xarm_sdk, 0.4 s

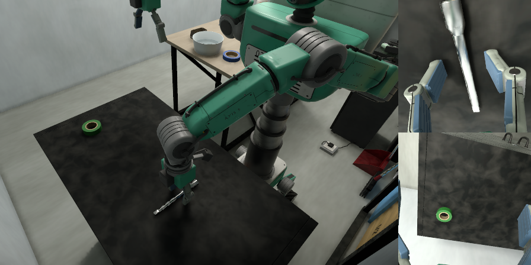R 443 -293 1180, 0 0 -100, 0 100 0, 116. L 640 86 919, -1 0 -100, -1 100 0, 46. Base. Camera 863 370 1510, -50 -50 -70, -73 68 4
right.set_servo_cartesian([443.1, -293.2, 1180.5, 179.9, -0.1, 180.0])
right.set_gripper_position(850)
left.set_servo_cartesian([640.5, 86.1, 919.0, 180.0, -0.3, -179.5])
left.set_gripper_position(340)
base.move(0.0, 0.0, 0.0)

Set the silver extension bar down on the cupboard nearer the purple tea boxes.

right.set_servo_cartesian([442.8, -293.2, 1180.6, 179.9, -0.1, 180.0])
left.set_servo_cartesian([640.0, 86.2, 913.4, 180.0, -0.1, -179.5])
base.move(0.1, 0.2, 0.0)
